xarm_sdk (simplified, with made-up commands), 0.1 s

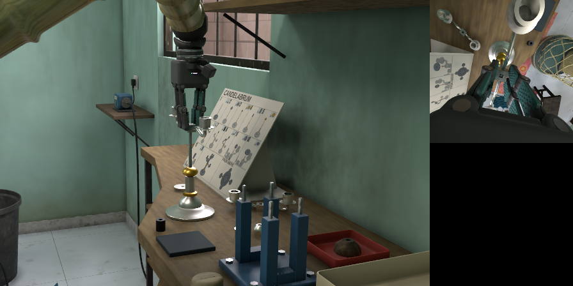R 753 56 1054, 1 0 -100, -100 2 -1, 22. Camera 282 -1122 1259, 41 89 -20, 91 -41 1
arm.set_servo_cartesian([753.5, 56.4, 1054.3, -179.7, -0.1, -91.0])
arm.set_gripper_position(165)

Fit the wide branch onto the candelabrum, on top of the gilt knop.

arm.set_servo_cartesian([753.0, 55.5, 1050.0, -179.6, -0.1, -91.0])
arm.set_gripper_position(120)
